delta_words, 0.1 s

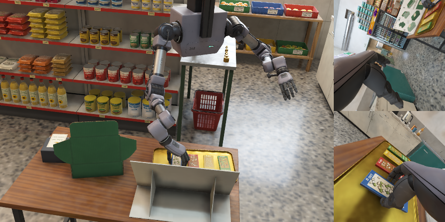R 94 1119 1374, 0 100 0, 100 0 -8, 49, tips 15 14 124, 23 78 125, 5 78 125, -14 78 122, -34 75 109. L 703 914 1712, 35 78 -51, 37 38 85, 96, tips 15 12 123, 26 -105 124, 5 -106 125, -16 -106 122, -40 -102 103. Base. Camera 1137, 2 52 86, 100 -4 0

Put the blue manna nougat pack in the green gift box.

R up 5 tipaway 0 close 16t501517498i499492499m500495499r500498499l500499500 L right 0 B500500500
